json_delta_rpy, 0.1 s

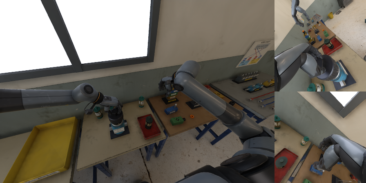R 510 -324 307, -1 -1 -100, 100 0 -1, 51, tips 17 13 123, 27 81 124, 6 81 124, -16 81 121. L 510 5 220, 3 -2 -100, -9 100 -2, 30, tips 16 -24 123, 25 -68 125, 6 -72 125, -14 -63 121. Base. Camera 131 -25 688, 73 -22 -64, -29 -96 0

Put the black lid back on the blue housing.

{"left": {"position": {"x": 0.5, "y": 0.1, "z": -8.0}, "grip": 0.15}}
